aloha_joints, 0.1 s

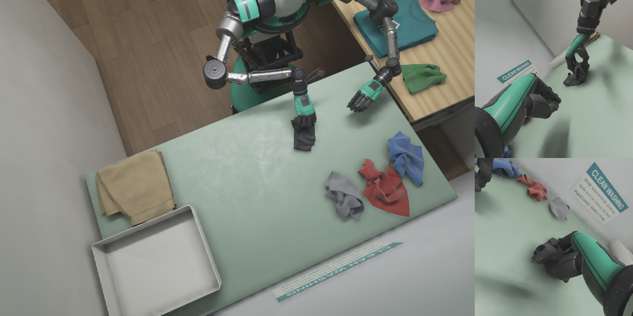R joints 99 48 -88 121 37 -80 82, 574 -108 40, 21 -1 -98, 98 -7 21, 8, tips 17 41 121, 21 64 125, 4 64 125, -13 62 122, -28 63 109. L joints 72 50 -54 92 122 -46 -56, 608 87 77, 19 -53 -83, -28 78 -57, 0, tips 13 -43 123, 22 -50 125, 3 -51 125, -12 -50 122, -27 -53 109. Torso joints 134. Base. Camera 944 -578 1206, -27 10 -96, 40 92 -2
[1.258, 0.880, -0.936, 1.602, 2.133, -0.804, -0.980, 0.00, 0.013, -0.043, 0.123, 0.022, -0.050, 0.125, 0.003, -0.051, 0.125, -0.012, -0.050, 0.122, -0.027, -0.053, 0.109, 1.735, 0.835, -1.536, 2.105, 0.638, -1.393, 1.424, 0.08, 0.017, 0.041, 0.121, 0.021, 0.064, 0.125, 0.004, 0.064, 0.125, -0.013, 0.062, 0.122, -0.028, 0.063, 0.109, 0.134, 0.000, 0.000, 0.000]

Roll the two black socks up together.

[1.259, 0.880, -0.936, 1.602, 2.133, -0.804, -0.980, 0.00, 0.012, -0.045, 0.122, 0.022, -0.049, 0.126, 0.004, -0.051, 0.126, -0.012, -0.051, 0.122, -0.027, -0.053, 0.109, 1.736, 0.836, -1.536, 2.112, 0.630, -1.398, 1.427, 0.00, 0.019, 0.063, 0.111, 0.020, 0.047, 0.119, 0.004, 0.054, 0.122, -0.013, 0.060, 0.122, -0.027, 0.061, 0.109, 0.134, 0.000, 0.000, 0.000]
